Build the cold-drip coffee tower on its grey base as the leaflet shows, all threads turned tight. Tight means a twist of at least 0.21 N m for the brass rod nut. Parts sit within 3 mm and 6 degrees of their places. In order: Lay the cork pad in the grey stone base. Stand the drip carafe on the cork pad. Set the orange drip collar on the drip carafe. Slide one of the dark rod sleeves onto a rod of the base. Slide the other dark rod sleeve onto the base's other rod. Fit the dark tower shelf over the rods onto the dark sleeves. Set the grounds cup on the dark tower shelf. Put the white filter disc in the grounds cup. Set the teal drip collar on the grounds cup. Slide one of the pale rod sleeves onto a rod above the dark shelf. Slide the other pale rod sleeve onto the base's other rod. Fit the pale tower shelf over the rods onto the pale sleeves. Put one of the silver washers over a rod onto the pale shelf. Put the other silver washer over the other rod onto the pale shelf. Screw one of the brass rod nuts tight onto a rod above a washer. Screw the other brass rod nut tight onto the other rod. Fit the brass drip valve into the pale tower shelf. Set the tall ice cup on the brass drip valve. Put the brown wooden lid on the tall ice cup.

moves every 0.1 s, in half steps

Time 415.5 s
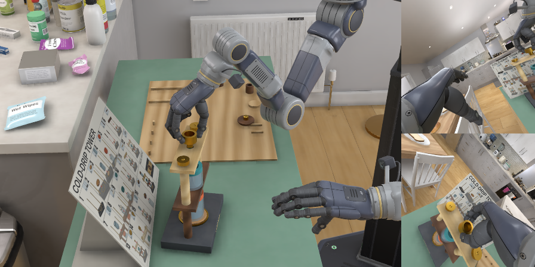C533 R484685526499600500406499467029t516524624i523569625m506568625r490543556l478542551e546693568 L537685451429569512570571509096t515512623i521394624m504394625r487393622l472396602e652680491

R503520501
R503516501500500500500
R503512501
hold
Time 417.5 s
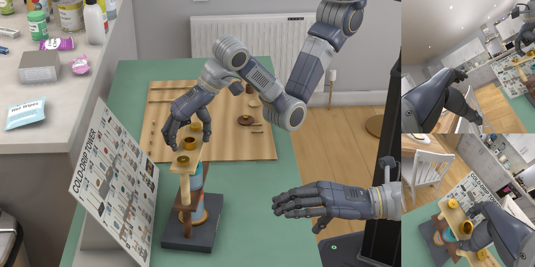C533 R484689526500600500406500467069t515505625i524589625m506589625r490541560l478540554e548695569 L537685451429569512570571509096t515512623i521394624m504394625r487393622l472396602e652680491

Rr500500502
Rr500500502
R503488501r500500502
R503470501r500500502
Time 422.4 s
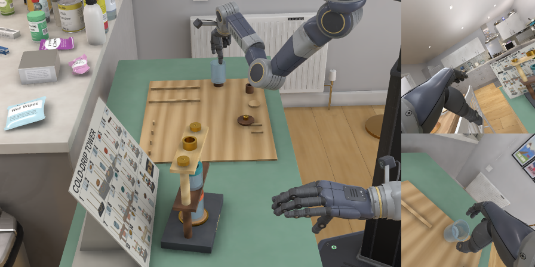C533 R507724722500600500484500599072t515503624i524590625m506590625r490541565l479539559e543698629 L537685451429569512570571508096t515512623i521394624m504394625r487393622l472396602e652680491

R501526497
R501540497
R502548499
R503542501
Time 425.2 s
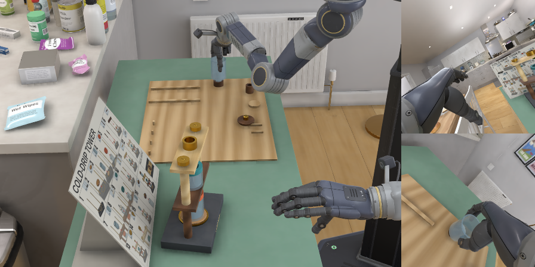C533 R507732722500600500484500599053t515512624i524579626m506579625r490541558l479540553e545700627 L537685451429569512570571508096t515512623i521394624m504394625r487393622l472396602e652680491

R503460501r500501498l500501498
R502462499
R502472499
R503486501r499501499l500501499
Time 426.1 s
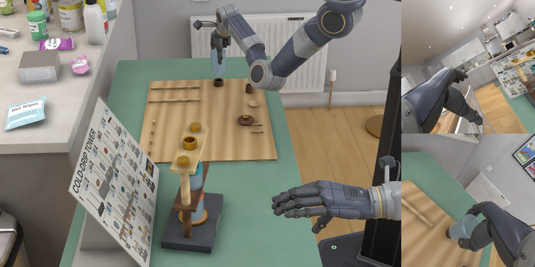C533 R507724720500600500483500599053t515512624i524579626m506579625r490542556l478541551e543699627 L537685451429569512570571508096t515512623i521394624m504394625r487393622l472396602e652680491

R485474425500482500500t500512499
R480466408498478501500
R479464400498478501500
R479464400500476500500e521522460
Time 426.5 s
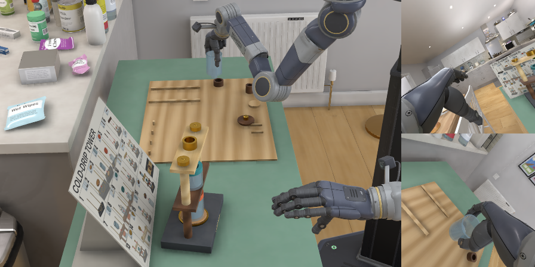C533 R502718700500600501468499595053t515512624i524579625m506579625r490543556l478541551e546704617 L537685451429569512570571509096t515512623i521394624m504394625r487393622l472396602e652680491

R479464400498476501500t501511499i500495500e521518466
R479464400498476501500
R479464400498476501500
R477464398497476499500t500511499
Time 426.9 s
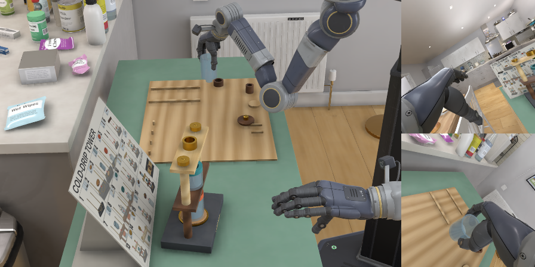C533 R497710678499600501452499588053t515512624i524579626m506579625r490543556l478541551e550707610 L537685451429569512570571508096t515512623i521394624m504394625r487393622l472396602e652680491

R477464398497476499500
R479464400498476501500
R479464400498476501500
R479464400499476498500
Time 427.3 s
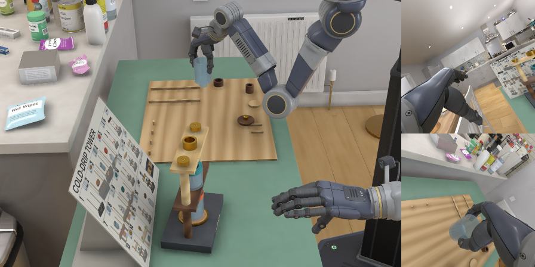C533 R492703656499600500437499577053t515512624i524579626m506579625r490543556l478541551e551708604 L537685451429569512570571508096t515512623i521394624m504394625r487393622l472396602e652680491

R477462398500476500500
R477462398498478501500
R479464400497478499500
R479464400498476501500
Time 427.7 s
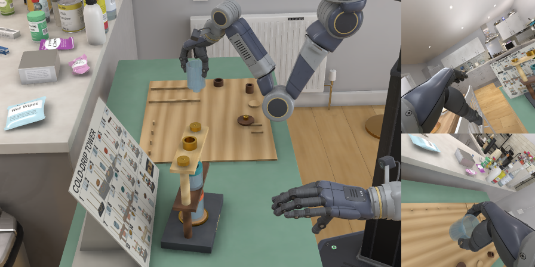C533 R486695633500600500424500565053t515512624i524579626m506579625r490543556l478541551e548706598 L537685451429569512570571509096t515512623i521394624m504394625r487393622l472396602e652680491

R479462400500476500500
R479462400500476500500
R479464400498476501500
R481464399498476501500
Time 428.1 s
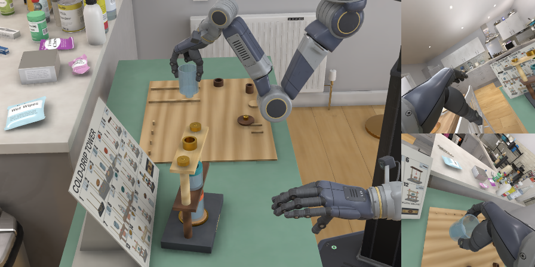C533 R481687611500600500413499550053t515512624i524579626m506579625r490543556l478541551e543702591 L537685451429569512570571509096t515512623i521394624m504394625r487393622l472396602e652680491

R484464400500474500500
R484464400500474500500
R486462400498472501500e478470469
R489462399498472501500
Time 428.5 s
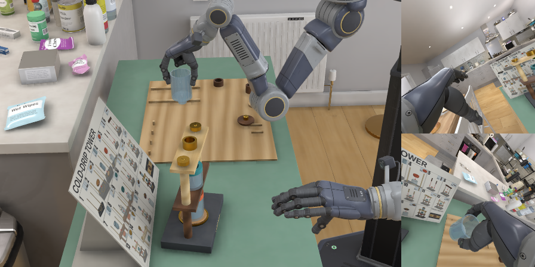C533 R477680588500600500405500532053t515512624i524579626m506579625r490543556l478541551e538695584 L537685451429569512570571509096t515512623i521394624m504394625r487393622l472396602e652680491

R493464397500474500500
R497464396500474500500
R501464397498478501500
R506464398498480501500
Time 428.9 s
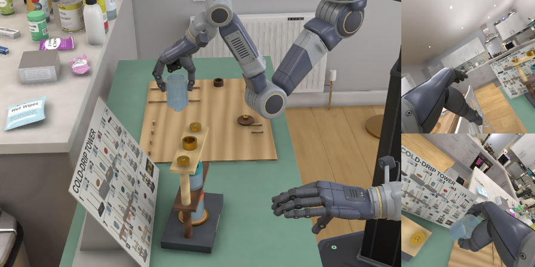C533 R475672565500600500401500513053t515512624i524579626m506579625r490543556l478541551e536688575 L537685451429569512570571509096t515512623i521394624m504394625r487393622l472396602e652680491

R513464400498480501500
R521464399498480501500
R527466399501478502500
R532470402501478502500
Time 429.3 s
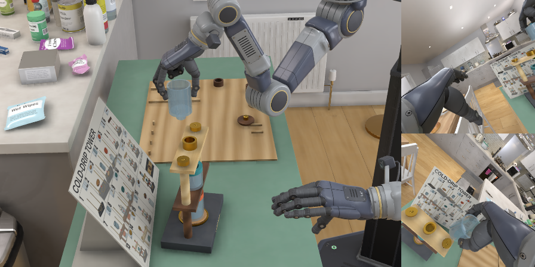C533 R479665542500600501400500497053t515512624i524579626m506579625r490543556l478541551e536680565 L537685451429569512570571508096t515512623i521394624m504394625r487393622l472396602e652680491

R530482413498478501500
R524498430498482501500
R516518457498490501500
R507532483
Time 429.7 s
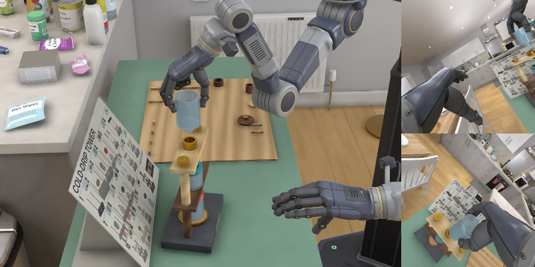C533 R484665527500600500401500485053t515512624i524579626m506580625r490543556l478541551e540678559 L538685451429569512570571509096t515512623i521394624m504394625r487393622l472396602e652680491

R504522499
R503506503500500500500
hold
R503498501
hold
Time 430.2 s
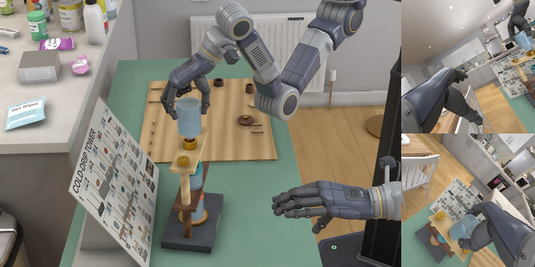C533 R484668526500600500401500485053t515512624i524579626m506580625r490543556l478541551e541681560 L538685451429569512570571509096t515512623i521394624m504394625r487393622l472396602e652680491

Rt501511499i499494499
hold
hold
hold
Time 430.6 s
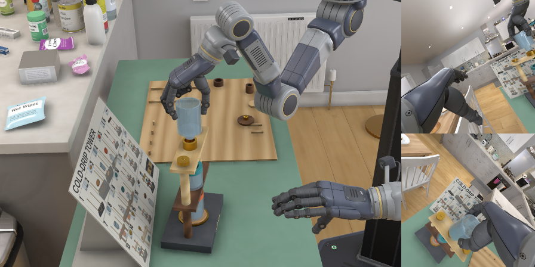C533 R484668526500600500401500485053t515511624i524579625m506579625r490543556l478541551e541681560 L537685451429569512570571509096t515512623i521394624m504394625r487393622l472396602e652680491

R503502503498500501500
R501508504
R501510504
R503508503
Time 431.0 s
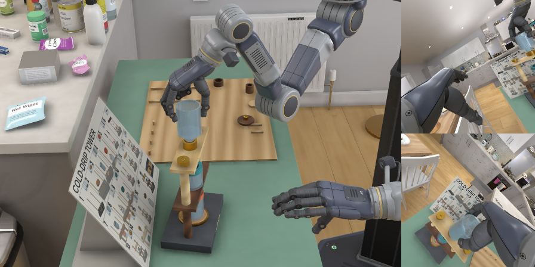C533 R484670526500600499401499484053t515511624i524579625m506579625r490543556l478541551e542682561 L537685451429569512570571509096t515512623i521394624m504394625r487393622l472396602e652680491

R503506501
R503506501
R503504501
hold
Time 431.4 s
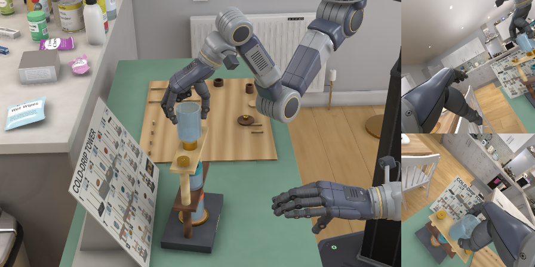C533 R484671526500600499401499485053t515511624i524579625m506579625r490543556l478541551e542683561 L537685451429569512570571509096t515512623i521394624m504394625r487393622l472396602e652680491

hold
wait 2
R503504501t501514499
R503510501i499493499m500493498
R503510501
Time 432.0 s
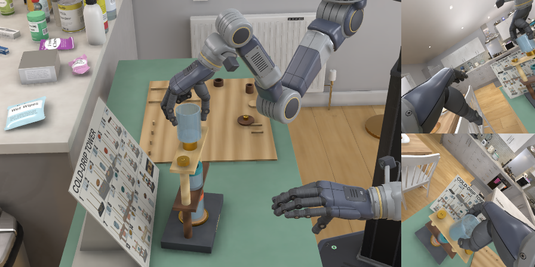C533 R484673526500600499401499485052t516512624i524579625m506579625r490543556l478541551e543684561 L537685451429569512570571509096t515512623i521394624m504394625r487393622l472396602e652680491

R503506501
Rt501515499m500494499
hold
hold
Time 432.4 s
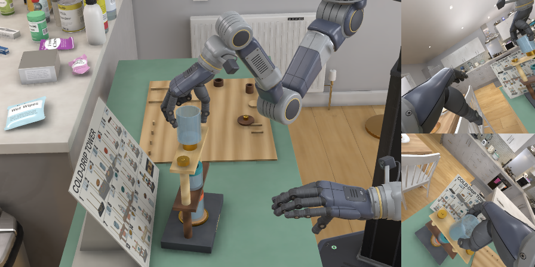C533 R484674526500600499401499485053t516511625i524579625m506579625r490543556l478541551e543685562 L537685451429569512570571509096t515512623i521394624m504394625r487393622l472396602e652680491

Rt500507500i499497500m500497500
R503500501t500499500i500499500m500499500
Rt500498500i500501500m500501500
Rt500497500i500503500m500503500
Rt500497500i500504500m500504500
Rt500493500i500509500m500509500r500499502l500499502
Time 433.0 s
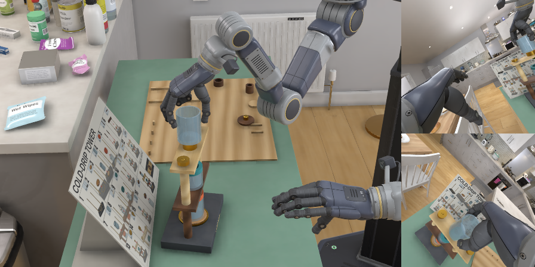C533 R484674526500600499401499485059t516508625i524582625m506582626r490543556l478541551e543685562 L538685451429569512570571509096t515512623i521394624m504394625r487393622l472396602e652680491

Rt500496500r500498506l501497503
Rr500499504l501498505
hold
Rr500499505l500500502
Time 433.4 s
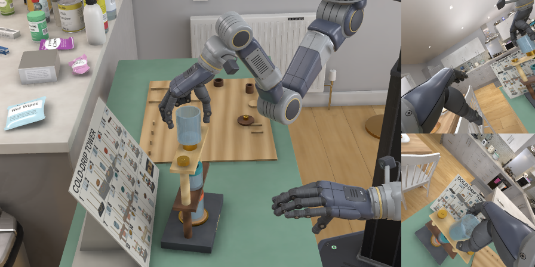C533 R484674526500600499401499485070t515504625i524589625m506589626r490541560l479539556e543685562 L537685451429569512570571509096t515512623i521394624m504394625r487393622l472396602e652680491

R503486501r500499505l500500502
R503468503
R503454503r500500502l501500502
R503446501
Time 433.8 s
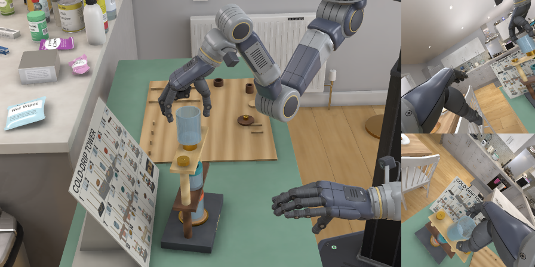C533 R484668527500600499401499485071t515504625i524589625m506589626r490540565l479539558e541681560 L537685451429569512570571509096t515512623i521394624m504394625r487393622l472396602e652680491

R504450513l500500502
R507466536500502500500
R508494560498504501500e511510496
R510526581500506500500e530536497
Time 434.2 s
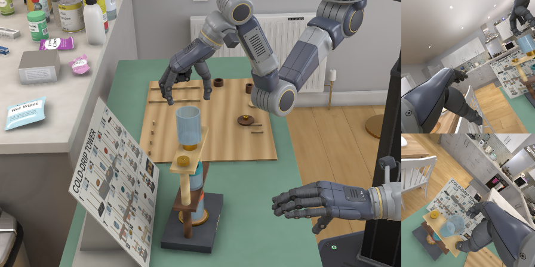C533 R484662534499600499401499486071t515504625i524589625m506590626r490540566l478539560e540678559 L537685451429569512570571509096t515512623i521394624m504394625r487393622l472396602e652680491

R511546589500506500500e531550511
R511552591500506500500e525554526
R512552593502508499500e520552536
R511552595502508499500
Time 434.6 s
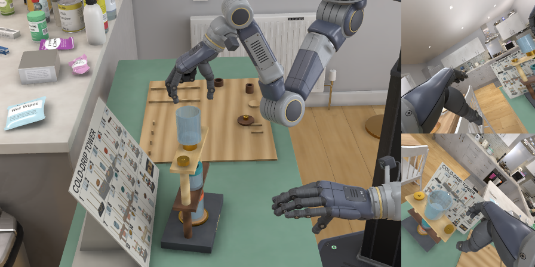C533 R487673553499600499400499491071t515504625i524589625m506590626r490540566l478539560e546690564 L538685451429569512570571508096t515512623i521394624m504394625r487393622l472396602e652680491

R512550593502506499500
R513550590502506499500
R516550591500508500500
R518552591500508500500
